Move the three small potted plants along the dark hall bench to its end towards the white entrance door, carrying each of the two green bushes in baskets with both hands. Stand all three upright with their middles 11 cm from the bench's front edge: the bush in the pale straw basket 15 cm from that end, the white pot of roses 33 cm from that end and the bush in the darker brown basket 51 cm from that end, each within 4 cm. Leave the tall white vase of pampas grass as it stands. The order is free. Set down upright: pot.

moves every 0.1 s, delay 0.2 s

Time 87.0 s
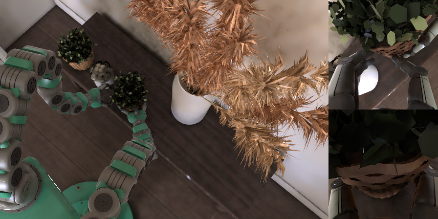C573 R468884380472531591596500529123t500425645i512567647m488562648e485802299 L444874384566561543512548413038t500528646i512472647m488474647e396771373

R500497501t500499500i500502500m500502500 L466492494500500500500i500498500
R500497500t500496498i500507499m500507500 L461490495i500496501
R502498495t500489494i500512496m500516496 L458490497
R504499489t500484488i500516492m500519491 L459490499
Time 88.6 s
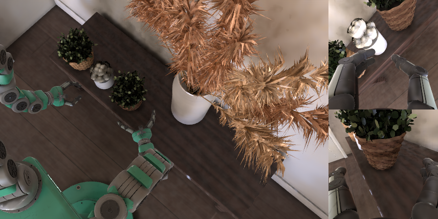C573 R475877354472531591596500529126t500410636i512589637m488589637e501793285 L403863382566562543512548413036t500527646i512474647m488474647e356760371

R501492500
hold
R501499500
hold
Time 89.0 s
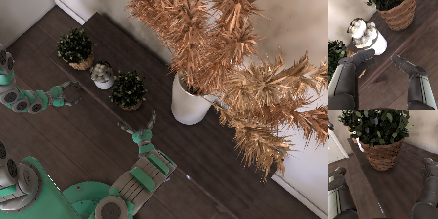C573 R475873353472531591596500530126t500410636i512589637m488589637e504789284 L403863382566562543512548413036t500527646i512474647m488474647e356760371

R500500500
hold
hold
hold
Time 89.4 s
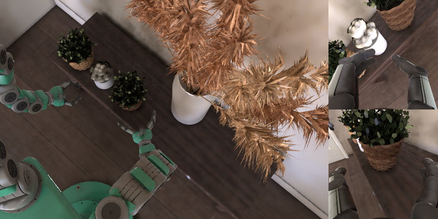C573 R475873353472531591595500530126t500410636i512589637m488589637e504789283 L403863382566562543512548413036t500527646i512474647m488474647e356760371

hold
hold
hold
hold
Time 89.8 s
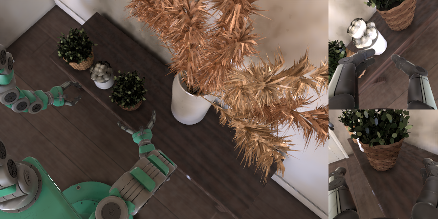C573 R475873353472531591595500530126t500410636i512589637m488589637e504789283 L403863382566562543512548413036t500527646i512474647m488474647e356760371

hold
hold
hold
hold
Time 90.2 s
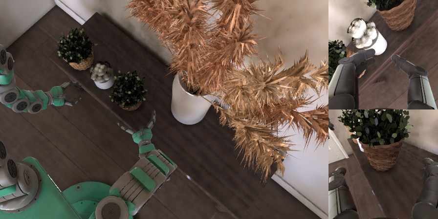C573 R475873353472531591595500530126t500410636i512589637m488589637e504789283 L403863382566562543512548413036t500527646i512474647m488474647e356760371

done
